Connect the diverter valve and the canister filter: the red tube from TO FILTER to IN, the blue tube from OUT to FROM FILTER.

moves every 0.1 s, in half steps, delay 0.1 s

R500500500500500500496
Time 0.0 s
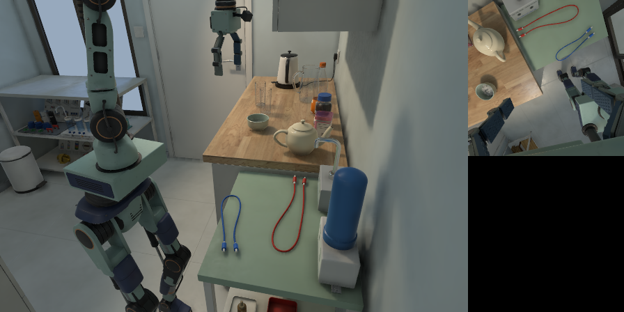C530 R496560502500600500460500408138e414499470

R506510499499496498500
R514524497498488496487
R527542495498480492500
R537556494496472488487
R543564491495468487500
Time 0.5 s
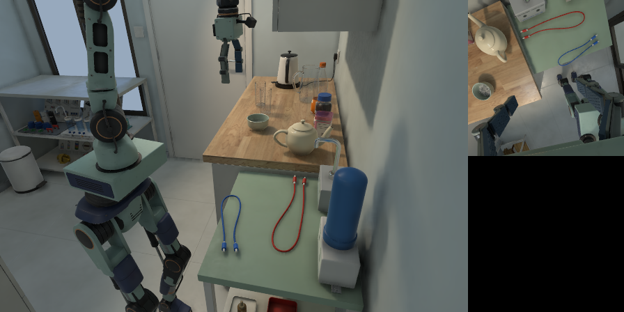C530 R502568501506600499473500404119e415499470

R545566492497466486488
R545566492499466485500
R544568493499466485488
R544568493501466484500
R545566492502466486488
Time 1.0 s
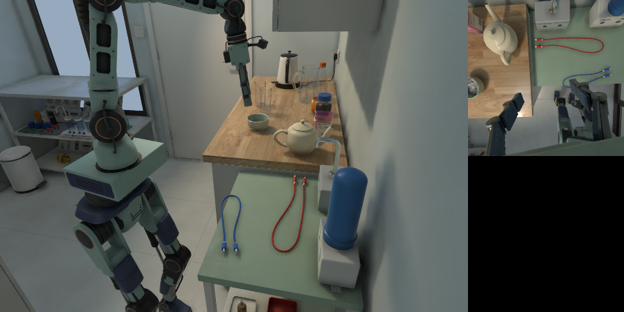C530 R514587499518598501505500400098e419500471

R545566490502468486500
R545568492503468485488
R544566493505466484500
R544566493505466484488
R545566492506466486500
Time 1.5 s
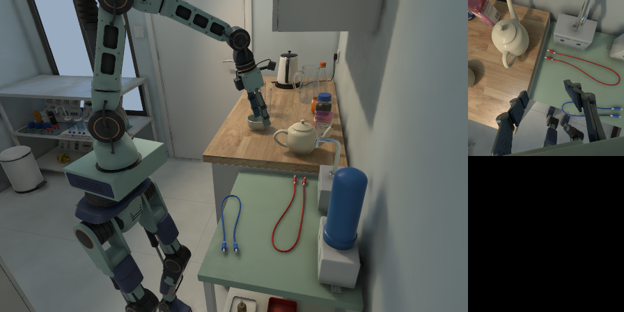C530 R526605497529595511536500407075e428502471

R545568492507466487489
R544568493507466487500
R544566493509468486489
R545566495509468486500
R546566494510466488488
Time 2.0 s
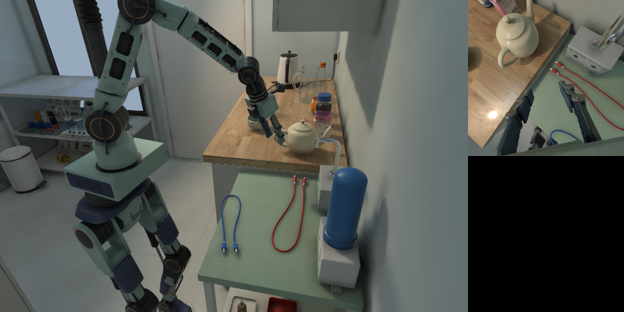C530 R538624495534590527563500422055e444509464

R545568495511466490500
R545568492512466489487
R546568494512466489500
R550572492513466491486
R556576491512470494500
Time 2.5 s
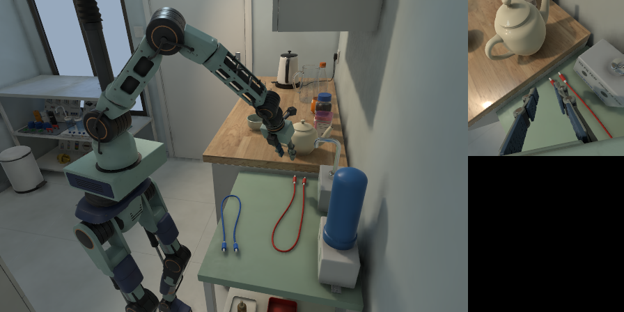C530 R550643493529584546584500446031e464527444

R560578489511478494492e566602458
R555570489506486495500
R541552492
R526530493
hold
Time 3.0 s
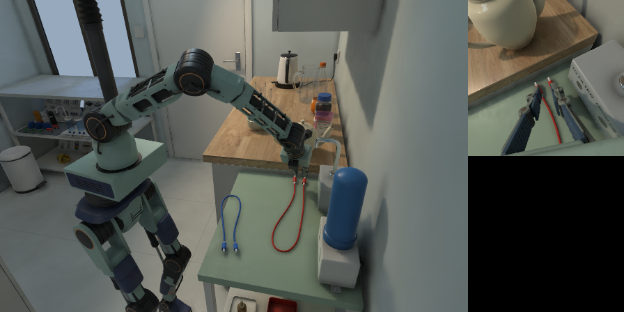C530 R563659491525581553590500457023e477547439

hold
hold
R503502501502500499500
R507514505
R515528510502498499500
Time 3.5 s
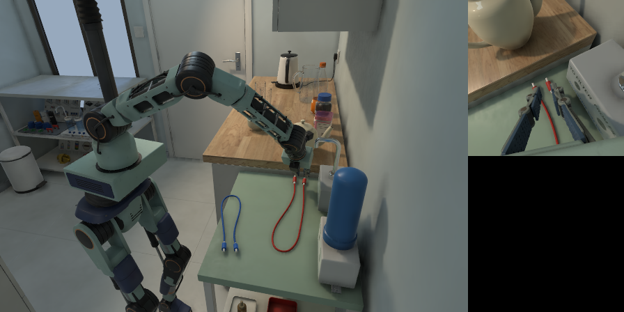C530 R563660491526580554590500457023e478549438

R517538516504498498500
R517540516
R511534512502500499500
R506528511
R503518505
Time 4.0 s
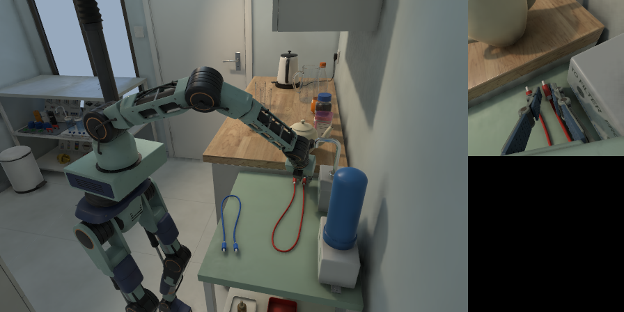C530 R567669495526579556591500458023e482559439

R501510502
hold
R500500500
R500500500500500500477
hold
hold
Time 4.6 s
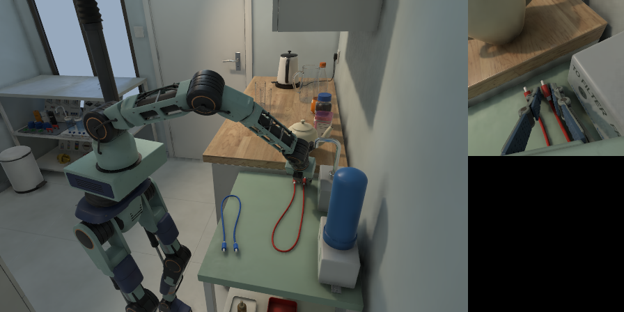C530 R567671495526579555591500458016e482560439

hold
hold
hold
hold
hold
R495478496
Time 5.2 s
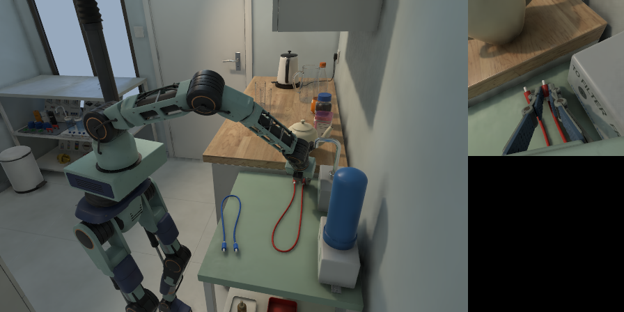C530 R567671495526579555591500458014e482560439

R489454488
R472438465
R457438444
R445450425
R439464417
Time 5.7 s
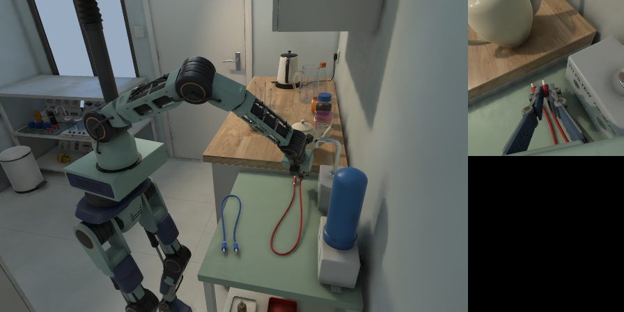C530 R560657486527579555590499457014e473545431

R438474415e449460450
R438478413e449464454
R441482409e449472454
R445486407501500502500e450480456
R449490403
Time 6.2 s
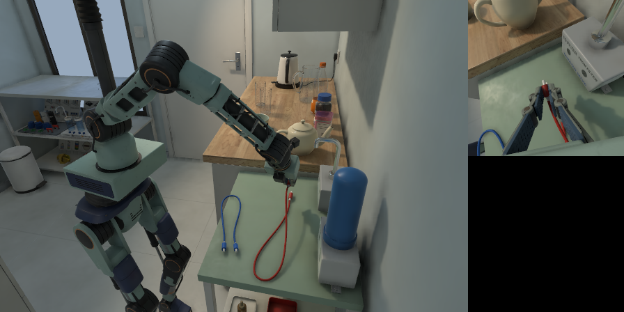C530 R542651459527579555590500457014e458536418

R452492401
R452494401500502500500
R454496400
R458498398499506503500
R465498399499514503500
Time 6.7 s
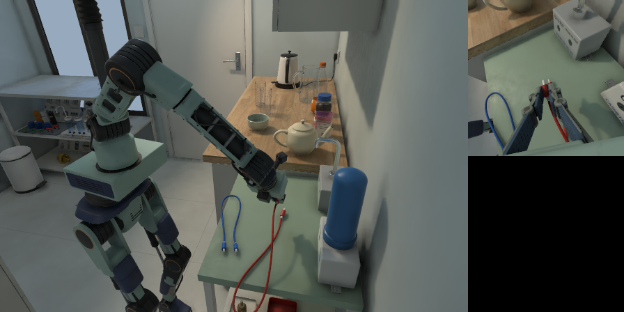C530 R531649435528579555590499456014e446535407

R477502413496524502500
R489504422496532502500
R502506443496536502500
R510506454496538502500
R514506466496538505500
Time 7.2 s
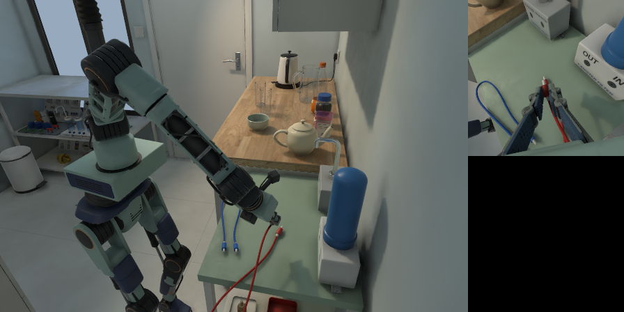C530 R527650413541581543572500431014e439533404

R516506471497538504500
R519506476496538502500
R519508481496538502500
R520508483497538504500
R519508481497538504500
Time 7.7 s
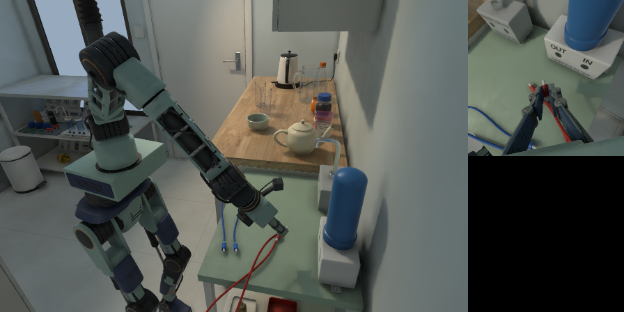C530 R532652407550582527547500412014e440530407

R518510479497538504500
R518510484497538504500
R518510484497538504500
R518512484500538504500
R518514484500538504500
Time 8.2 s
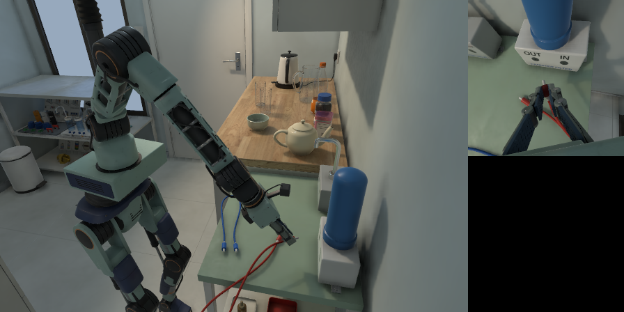C530 R537655402553585507513500401014e446528414

R519514485499538503500
R519514488497538504500
R514516488498536505500
R513514491499530503500
R511510494499520503500
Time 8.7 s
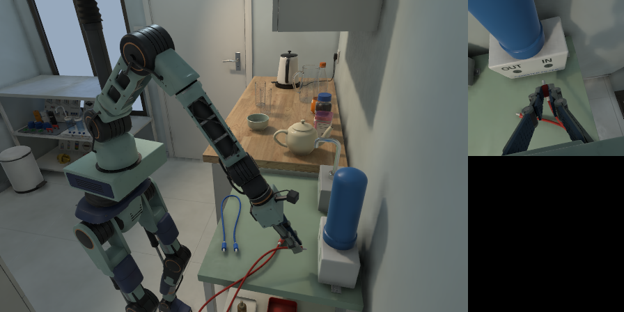C530 R542659398549586489477500403014e457529426

R504504495498510501500
R502500499500504500500
hold
hold
hold
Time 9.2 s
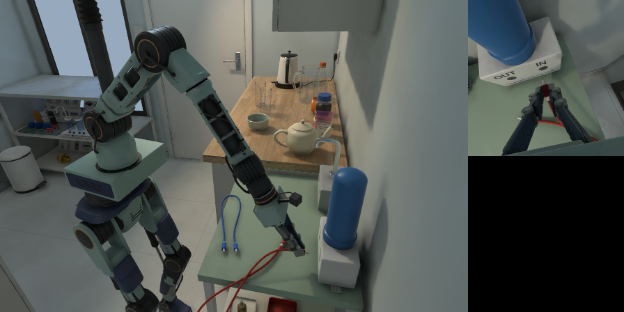C530 R543659398548587486472500404014e459529429

hold
hold
hold
hold
hold
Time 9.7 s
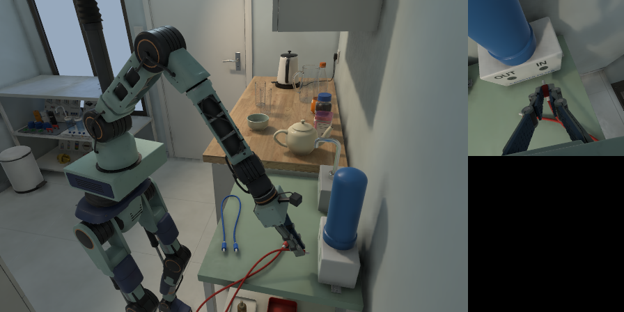C530 R543659398548587486472500404014e459529429

hold
hold
hold
hold
hold
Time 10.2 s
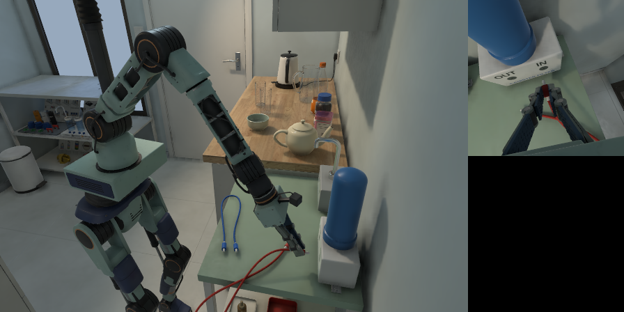C530 R543659398548587486472500404014e459529429

hold
hold
hold
hold
hold
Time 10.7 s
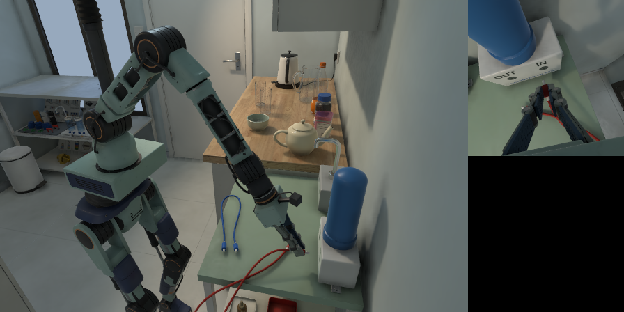C530 R543659398548587486472500404014e459529429

hold
hold
hold
hold
hold
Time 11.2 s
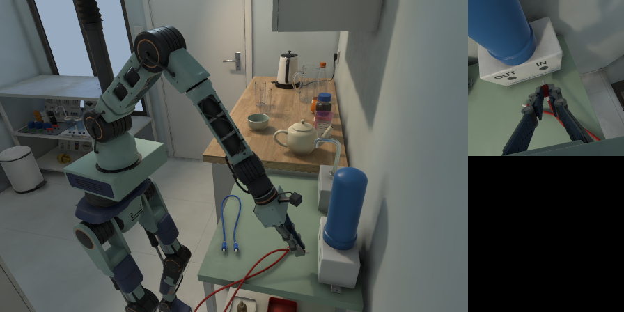C530 R543659398548587486472500404014e459529429

hold
hold
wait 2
R510500493
R519500485
R523500483
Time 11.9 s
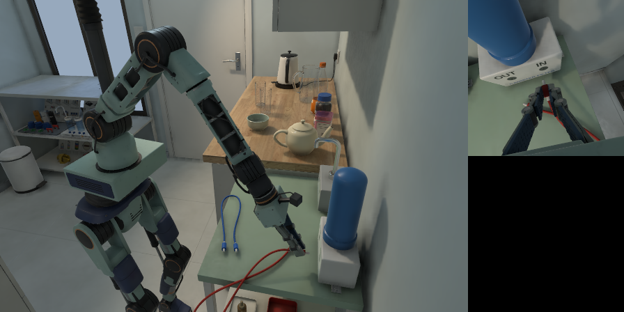C530 R544659397548586486472500404014e461530430

R522498486
R518498491
R513500495
R513500495
R513500495e514508513
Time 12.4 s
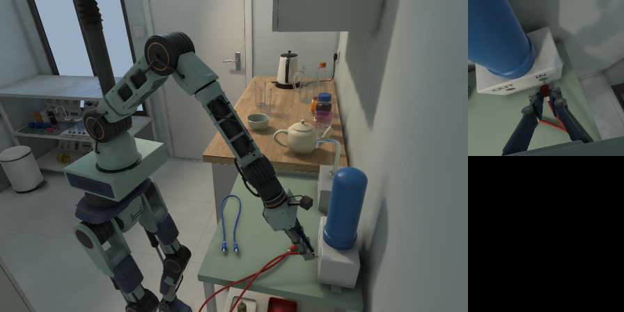C530 R549659394548587486472500404014e465533433

R513500495
R516498496
R520498494
R520498494
R521498493
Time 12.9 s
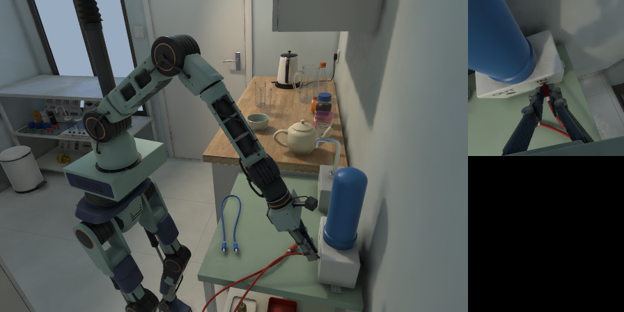C530 R551660394547587487473501404014e468535436

R523498492
R521496493
R517496493
R511496494
R505498497
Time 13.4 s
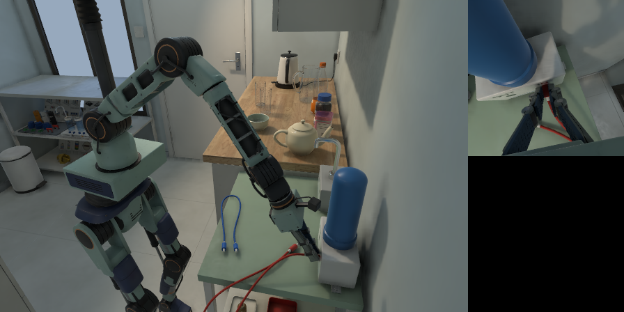C530 R552660394547588487473500404013e468535436

R499498498
R496500500
R493500499499502498500
hold
hold
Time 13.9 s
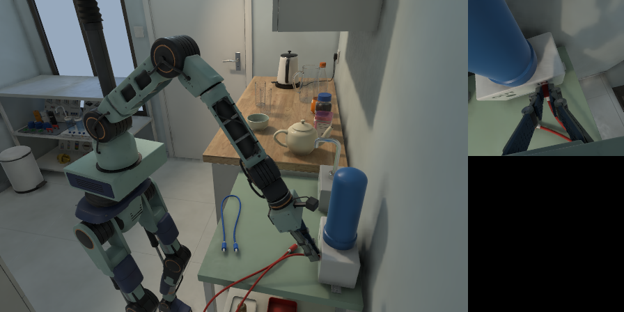C530 R552660394549586486472500404013e466534433

R497500499500500500516
R500500500
hold
hold
hold
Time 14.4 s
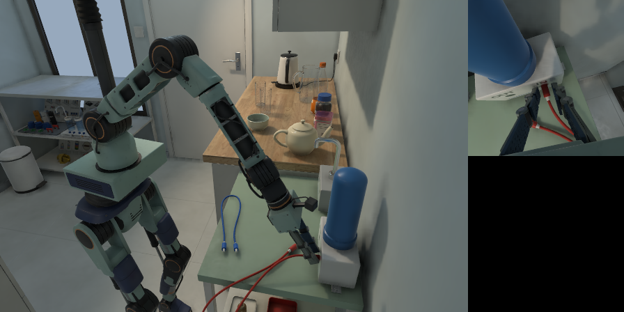C530 R552660394549586486472500404029e466534433

hold
hold
hold
R491478505
R480458508500504500500
R459452517499516498500
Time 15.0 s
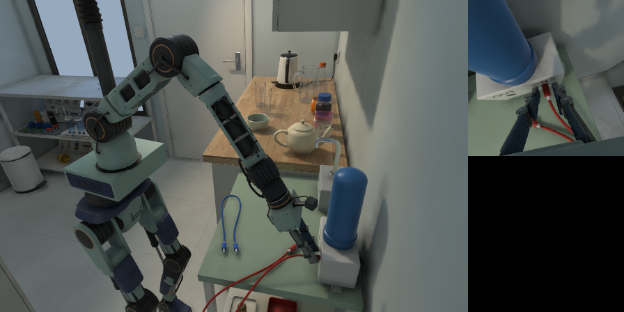C530 R550655394549586485471500404030e464531435

R444462527498528496500
R437478531497534495500
R439492530497536495500
R440500527497538495500
R442500531496538497500e487478536
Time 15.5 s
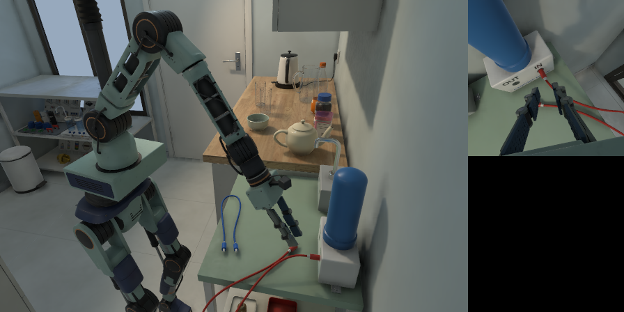C530 R536649401547583471447500415030e455519443

R440498532496538497500e493482542
R440498532496538497500e494486544
R441502529495538498500
R442502528495538498500
R443506530495538498500
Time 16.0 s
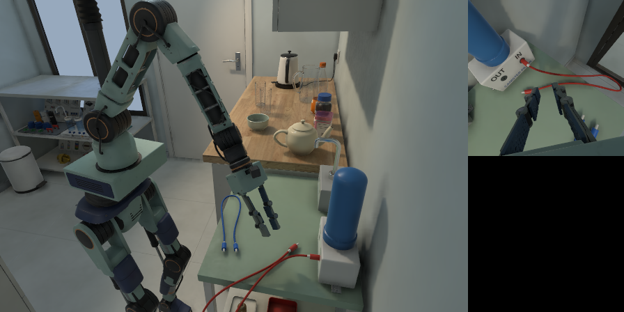C530 R520649410536580453421500439030e453515453

R445512529495538498500
R447518528495538498500
R449522527495538498500
R450526526493538499500
R454528524493536499500
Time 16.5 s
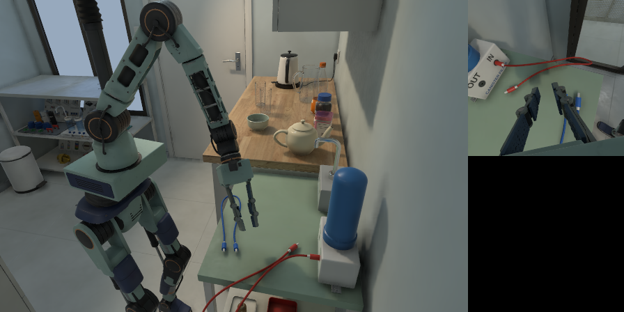C530 R505653417519577439404501470030e458519460

R465526519496530500500
R475522513497522499500
R488512506498510501500
hold
R500500500
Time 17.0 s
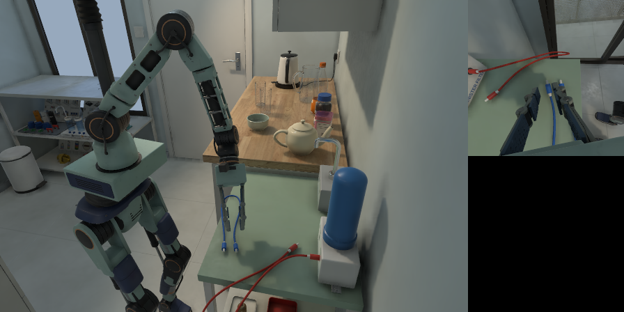C530 R498658421507574434401500490030e463523463

hold
R499504498
R499516494497502499500
R499530489
R502540486497502499500
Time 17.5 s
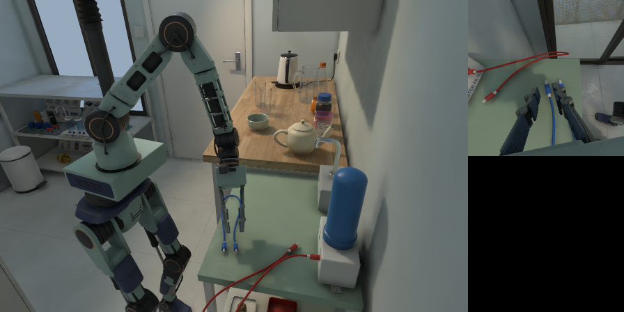C530 R498662420506574433400500491030e466526463

R499542485497502499500
R500538487
R501528488
R501516493
R500510496500500500500
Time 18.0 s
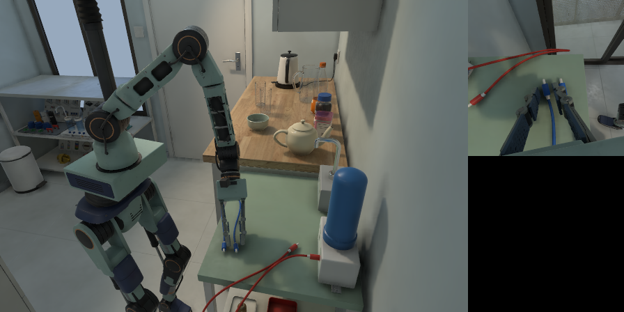C530 R498670416506573432400500492030e473534463

hold
hold
hold
R501500502500500500470
hold
R500500500
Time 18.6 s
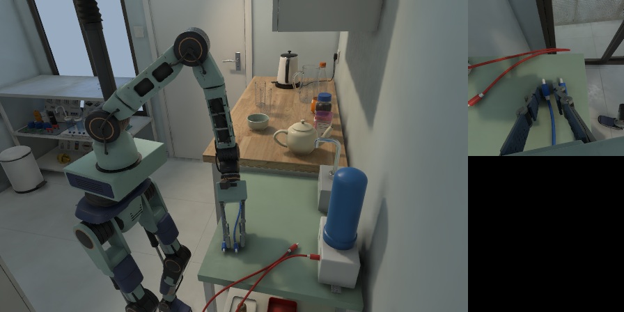C530 R498671416505573432400500492025e473535463

hold
hold
hold
hold
hold
R501478502500498500500
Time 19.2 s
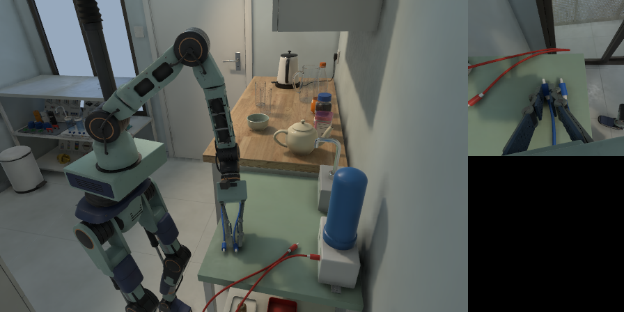C530 R498671416505573432400500492013e473535463

R505454504500492500500
R510432511504482500500
R519420515507472501500
R529426525508468503500
R537444537506466503500
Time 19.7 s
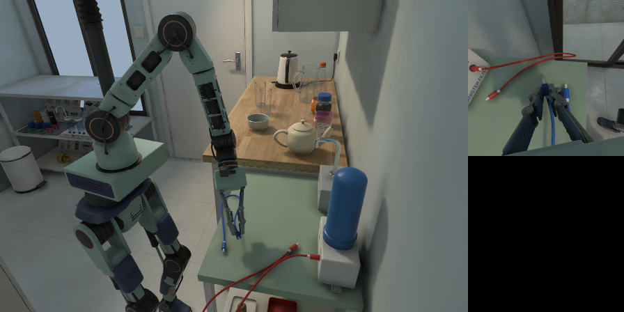C530 R501655419516575436403501476013e458518462

R550468548506466503500
R560486559506466503500
R566498565506466503500
R568502570506464503500
R568504570506464503500
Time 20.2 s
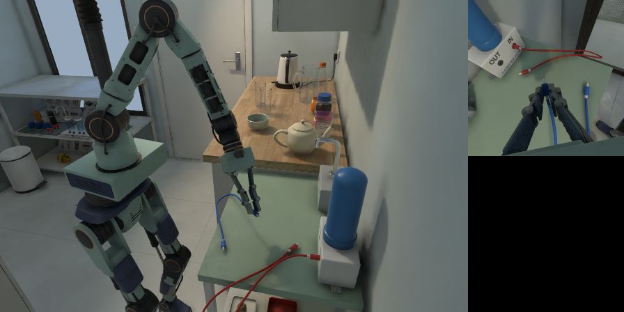C530 R518649436534580450417499444013e454516464

R568504570506464503500
R568504570506466503500
R569504572507464505500
R569506572507464505500
R569506568505464504500
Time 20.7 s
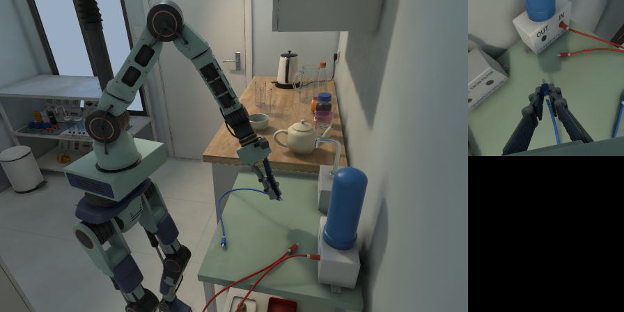C530 R535651453543583465438499422013e459519464

R570512560505466504500
R571518553505466506500
R570526543505466506500
R567530533505468504500
R556530520502474504500
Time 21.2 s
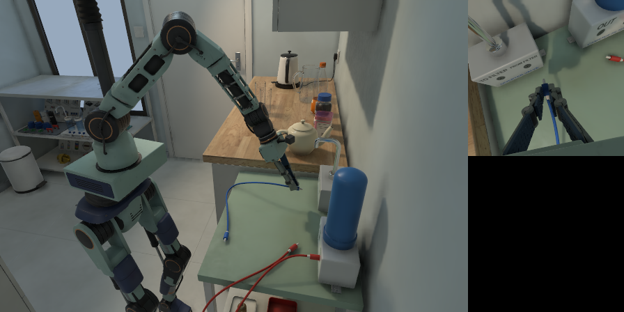C530 R555656469546587484468500405013e469529459

R542524512502482504500
R522514507503490501500
R507504501
hold
hold
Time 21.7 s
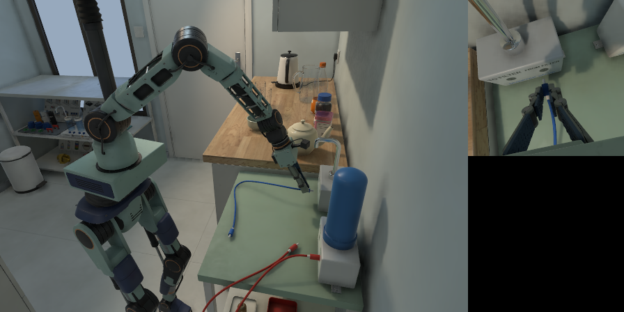C530 R561660470546588489476501403013e472534455

hold
hold
hold
hold
hold
